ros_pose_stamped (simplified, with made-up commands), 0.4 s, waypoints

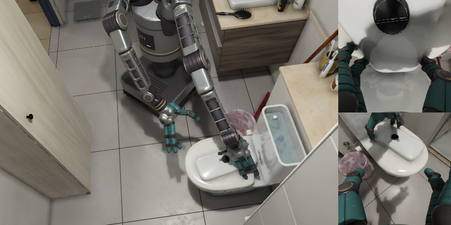R 497 604 591, -7 76 -65, 100 9 0, 200, tips 0 -116 232, 37 164 206, 0 113 235, -37 164 206. L 374 959 481, -30 26 -92, -65 -76 0, 155, tips 0 94 233, 37 -136 227, 0 -89 236, -37 -134 228. Camera 1177 1089 2260, -37 -34 -86, -61 79 -5
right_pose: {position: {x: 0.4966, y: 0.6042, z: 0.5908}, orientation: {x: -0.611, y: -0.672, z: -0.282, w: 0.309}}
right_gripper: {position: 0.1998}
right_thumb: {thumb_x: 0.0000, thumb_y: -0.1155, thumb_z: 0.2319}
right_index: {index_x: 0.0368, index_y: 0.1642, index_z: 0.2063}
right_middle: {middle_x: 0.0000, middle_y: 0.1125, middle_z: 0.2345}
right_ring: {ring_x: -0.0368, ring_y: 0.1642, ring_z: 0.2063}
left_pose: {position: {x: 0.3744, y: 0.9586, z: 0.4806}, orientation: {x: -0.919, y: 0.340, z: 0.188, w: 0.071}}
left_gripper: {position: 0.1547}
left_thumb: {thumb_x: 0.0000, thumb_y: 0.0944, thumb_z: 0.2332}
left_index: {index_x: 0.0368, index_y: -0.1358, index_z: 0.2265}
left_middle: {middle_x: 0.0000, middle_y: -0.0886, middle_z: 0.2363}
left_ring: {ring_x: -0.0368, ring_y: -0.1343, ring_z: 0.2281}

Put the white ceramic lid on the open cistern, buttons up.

right_pose: {position: {x: 0.4966, y: 0.6043, z: 0.5909}, orientation: {x: -0.611, y: -0.672, z: -0.282, w: 0.309}}
right_gripper: {position: 0.1999}
right_thumb: {thumb_x: 0.0000, thumb_y: -0.1158, thumb_z: 0.2319}
right_index: {index_x: 0.0369, index_y: 0.1642, index_z: 0.2062}
right_middle: {middle_x: 0.0000, middle_y: 0.1128, middle_z: 0.2351}
right_ring: {ring_x: -0.0369, ring_y: 0.1642, ring_z: 0.2062}
left_pose: {position: {x: 0.4185, y: 0.9428, z: 0.4811}, orientation: {x: -0.821, y: 0.534, z: 0.172, w: 0.102}}
left_gripper: {position: 0.1399}
left_thumb: {thumb_x: 0.0000, thumb_y: 0.0734, thumb_z: 0.2354}
left_index: {index_x: 0.0369, index_y: -0.1261, index_z: 0.2316}
left_middle: {middle_x: 0.0000, middle_y: -0.0531, middle_z: 0.2361}
left_ring: {ring_x: -0.0369, ring_y: -0.1250, ring_z: 0.2324}
